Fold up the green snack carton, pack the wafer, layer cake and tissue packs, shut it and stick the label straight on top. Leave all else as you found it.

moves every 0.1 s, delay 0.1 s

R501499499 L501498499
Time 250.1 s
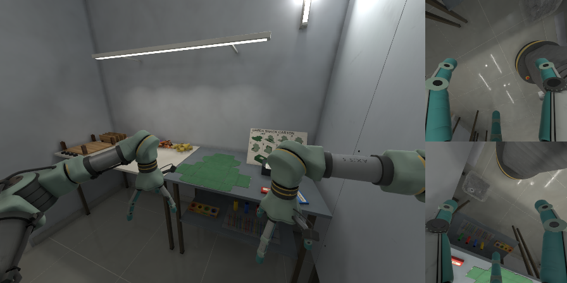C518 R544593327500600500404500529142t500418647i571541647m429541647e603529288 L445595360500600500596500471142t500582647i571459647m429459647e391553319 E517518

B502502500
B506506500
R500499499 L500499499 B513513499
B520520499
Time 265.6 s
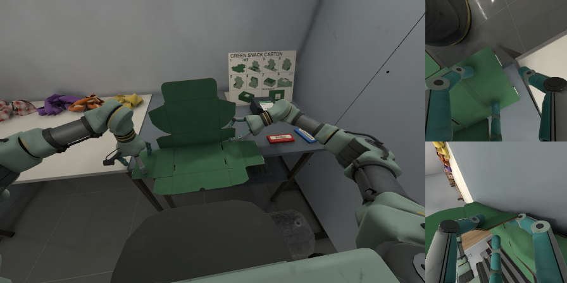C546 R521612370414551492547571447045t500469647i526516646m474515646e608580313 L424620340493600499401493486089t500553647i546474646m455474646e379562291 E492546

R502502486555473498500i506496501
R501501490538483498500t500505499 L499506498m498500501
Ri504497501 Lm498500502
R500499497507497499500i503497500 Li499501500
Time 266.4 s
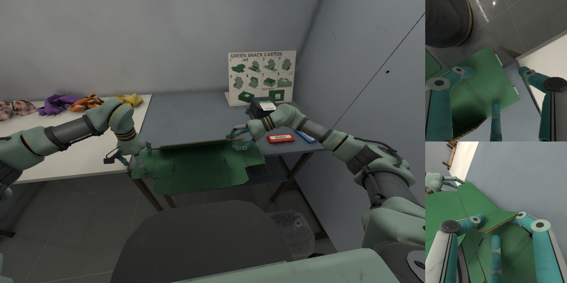C546 R522613367417555497555583496046t500470647i529514647m474515646e610580311 L424620340493600498401493486089t500553647i546474647m455474646e378562292 E492546

R498495505461516499500t500504498i500498500 Lm497499502
R498494506461515498500
R498494506461514498500i499498500 Lm496499502
R497494507459514497500t500502499i498498499
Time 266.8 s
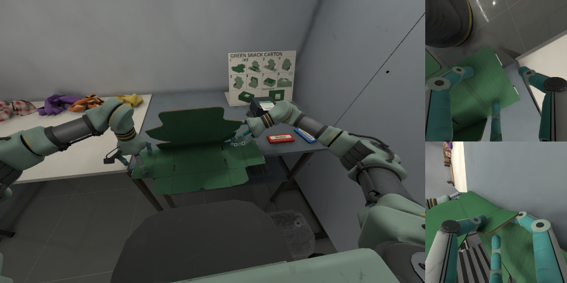C546 R521612369416553488552572454045t500472646i529514647m474515646e606579315 L424620340493600498401493486089t500553647i546474647m455474646e378562292 E492546

R496494509450517497500
R497494513441520496500t500501500i497499499 Lm495499502
R506495519437522494500t500499500
R518497523442521492500t500499501i499501500
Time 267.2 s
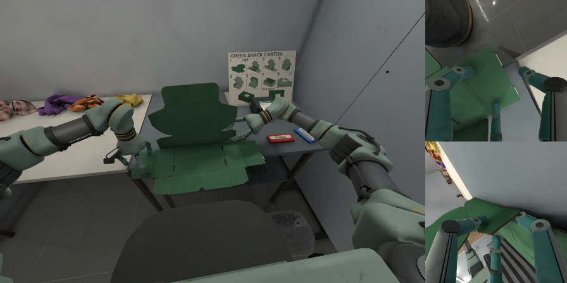C546 R521611371415547477541534416042t500473646i527513646m474515646e598577322 L424620340493600498401493486089t500553647i546474647m455474647e378562292 E492546

R533498522459515493500t500499500i499502500 Lm495498501
R543499518477509495500t500498500 Lm494498501
R536499511t500499500i500501500
Rt500499501
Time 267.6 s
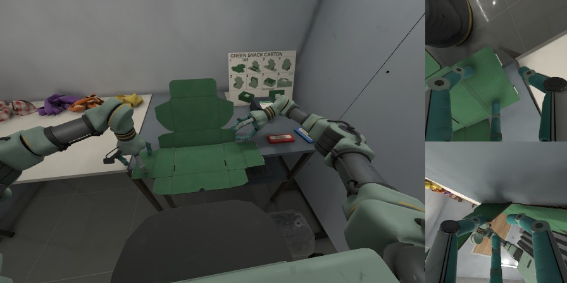C546 R530610378413541471528491404043t500471646i525515646m474515646e591574326 L424620340493600498401493486089t500553647i546474647m455474647e378562292 E492546

hold
L499507498m494498501
hold
Lm493498500
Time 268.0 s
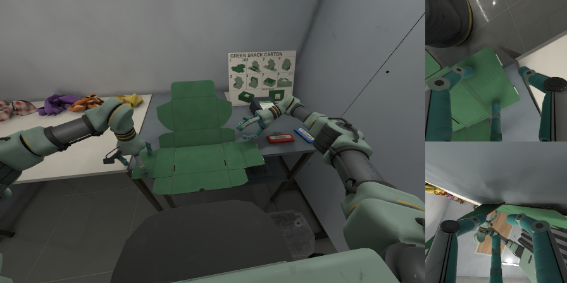C546 R534610379413541471527490404044t500470647i526515646m474515646e590573327 L424620340493600498401493486089t500553647i546474647m455474646e378562292 E492546

hold
hold
R499499499
R499499500
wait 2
Lm493497502
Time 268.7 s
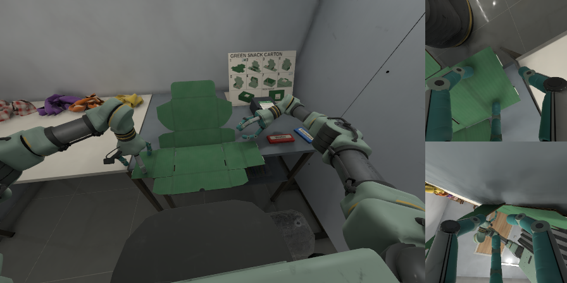C546 R534611379413541471527490404044t500470647i526515646m474515646e590573327 L424620340493600498401493486089t500553647i546474647m454474646e378562292 E492546

Li500499500
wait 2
R512495488501500500500
R524492476502501500500 Li501500500
R529493463505503500500
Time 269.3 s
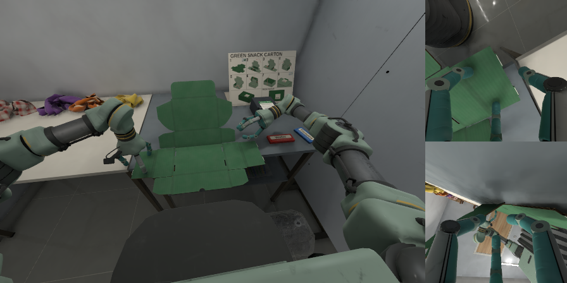C546 R537610377413541472527491404044t500470647i526515646m474515646e595573325 L425620340493600498401493486089t500553647i545473647m455474647e379562292 E492546

R524495456507506500500
R516497452510507500500
R512497446512509501500
R511497439514510501500
